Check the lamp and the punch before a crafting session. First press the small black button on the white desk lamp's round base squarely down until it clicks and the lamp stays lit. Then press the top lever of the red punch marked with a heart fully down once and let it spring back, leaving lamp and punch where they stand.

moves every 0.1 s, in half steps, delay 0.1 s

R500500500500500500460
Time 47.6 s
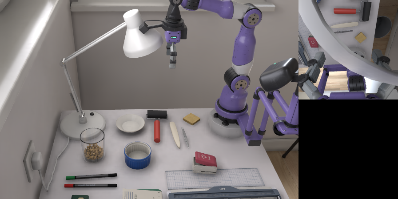C534 R522628497500600500494500600082

R508502503500498504460
R519502506499496512460
R534512518499494519500
R548530531500492525500
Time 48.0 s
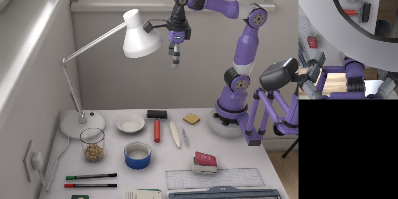C534 R526629499491600499491500600080

R539550543500494521460
R514568552497494511460
R483576554493494504460
R461574550489496501460
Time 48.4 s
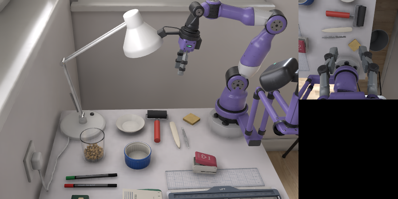C534 R530641507481598496487502599041

R444568548487496500463
R430562544485494501500
R421554539486492503500
R417550535486492503500
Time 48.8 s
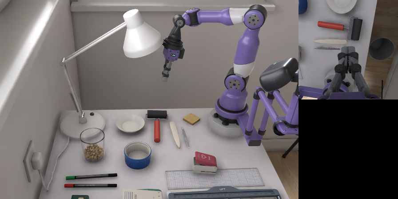C534 R517656517481597484482513598000

R414548530488492504500
R411550524491492505500
R407550517493494504500
R405552514496494505500
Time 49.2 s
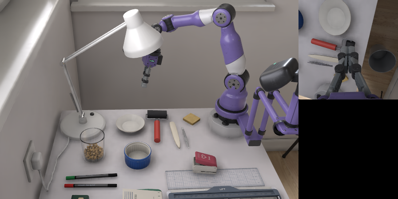C534 R495668523481594473476522594000

R407552508498494505500
R406550502501494506500
R404546494504494507500
R406544489506496506500
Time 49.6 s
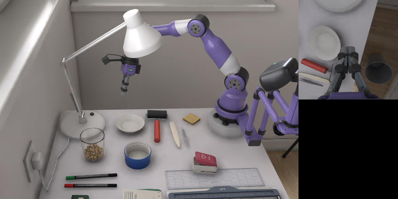C534 R478678523480594471471522593000

R408540481509498509500
R406536473516500509500
R418528469520502508500
R434522469521504509500
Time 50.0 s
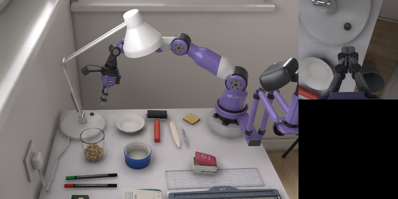C534 R458686519476595479468513594000

R453514475516506509500
R471508484513504507500
R484504491509502504500
hold
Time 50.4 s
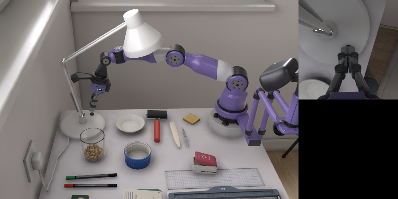C534 R450689514471595490470501596000

hold
R499502498
R497510499
R496516500
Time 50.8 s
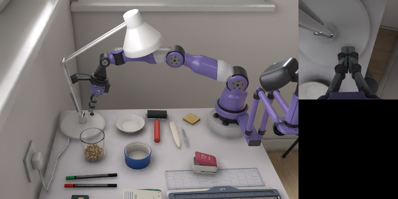C534 R450690514471595491471500596000

R496516500
R499514498
R500512500
R500510500
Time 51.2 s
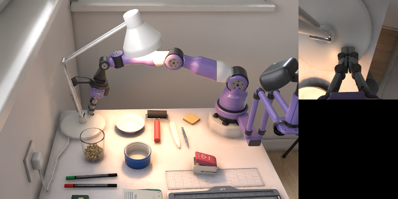C534 R449692514470595491471500596000

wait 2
R500490500
R499476498
R504476500496496500500
R513486502489492501500
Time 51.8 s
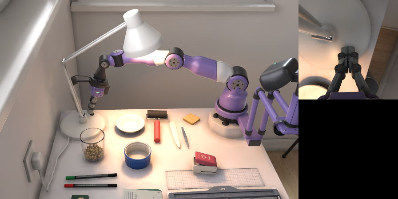C534 R449690514470595491471500596000

R529490503482486500500
R543488500476480501500
R554486494474480502500
R561486486477482503500
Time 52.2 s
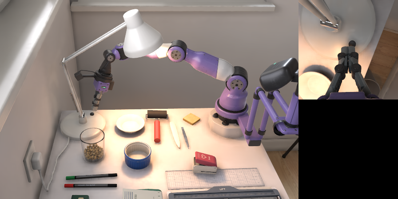C534 R455687514471593477461511591000

R563488478482486505500
R562494472489490506500
R564498466497490506500
R568500462500490504500
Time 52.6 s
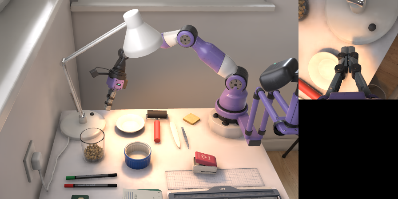C534 R469685509470587461450521584000

R574502452504492503500
R577502441506492499500
R579502436510488497500
R580500433511486494500
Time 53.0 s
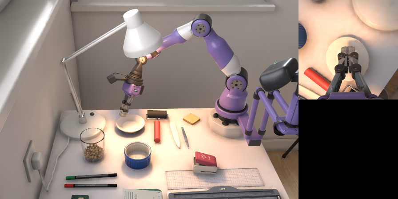C534 R486685498471588462445517582000

R579498431513486491500
R577496432517484489500
R576494430519482488500
R575492431519482488500
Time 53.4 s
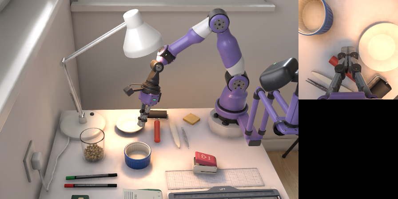C534 R503684483479593470437511577000

R575488433519482488500
R576484435519482488500
R576484435519482490500
R577486437519480490500
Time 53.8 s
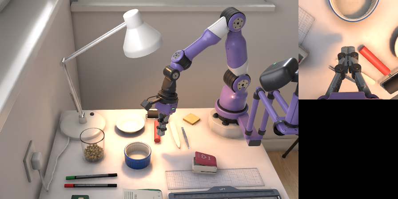C534 R519681469490598482428505569000

R579490436518480491500
R578496438516480492500
R571502447511482492500
R561506457510486493500
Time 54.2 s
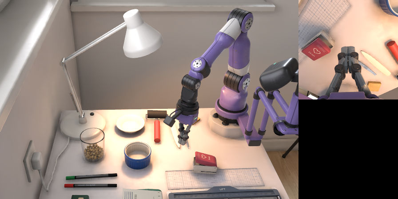C534 R536679456497600494419501558000

R548508468509490495500
R534506478505494497500
R517504489
R504502495501498497500
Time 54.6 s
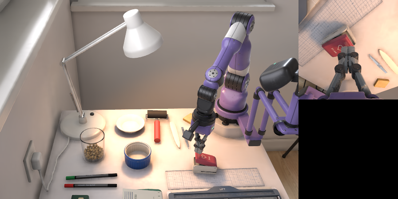C534 R546681450500600500415500553000

R502500499
R500500500500500500500
hold
hold
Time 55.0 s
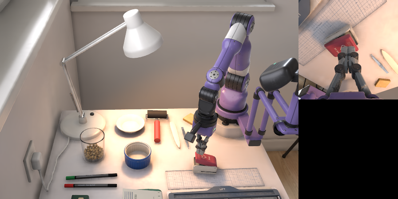C534 R546681449500600500415500553000

R499508503
R500514504
R499516503
R498516501
R498516501
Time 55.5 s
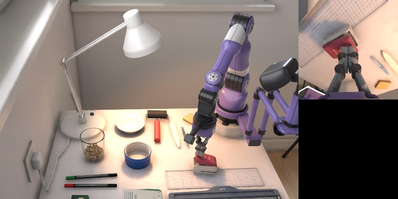C534 R546684450500600500415500553000

R498518501
R498520501
R498520501
R501518502
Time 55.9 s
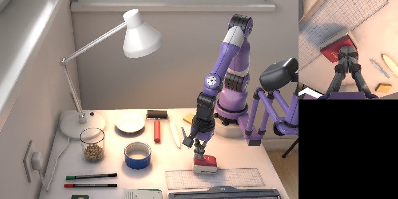C534 R545687450500600500415500553000

R504516503
R504514503
hold
hold
R504496500
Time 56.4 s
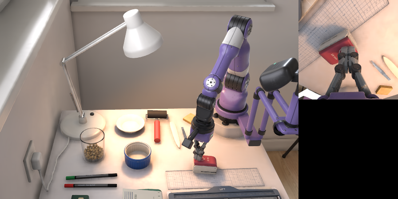C534 R545688450499600499415500553000

R506474499502500499540
R504450498502500499540
R500432500500500500540
R500414500500500500540
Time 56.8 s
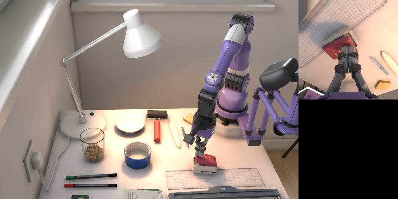C534 R545681449500600500415500553000

R500404500500500500540
R500414500502500499540
R500436500501500497540
R502464499499500498540
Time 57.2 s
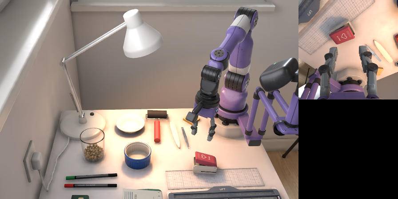C534 R545662450500600500415500553040

R500488500500500500540
R500498500500498500529
R500500500
hold
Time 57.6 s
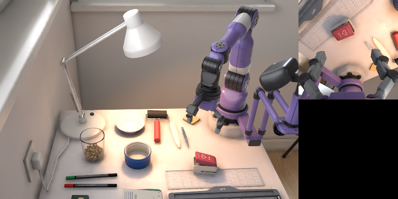C534 R545658450500600500415500553080

hold
hold
hold
hold
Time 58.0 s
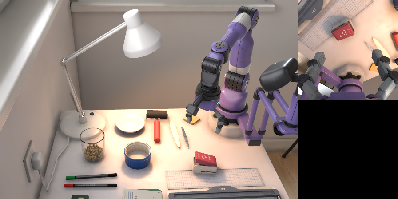C534 R545658450500600500415500552082

hold
hold
hold
hold
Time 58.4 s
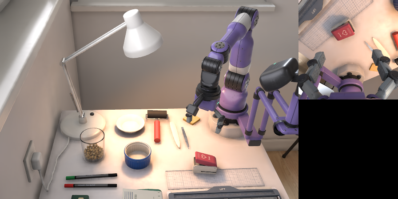C534 R545658450500600500415500552082

hold
hold
hold
hold
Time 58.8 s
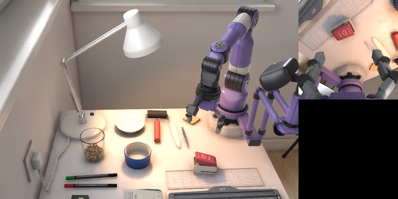C534 R545658450500600500415500552082

done
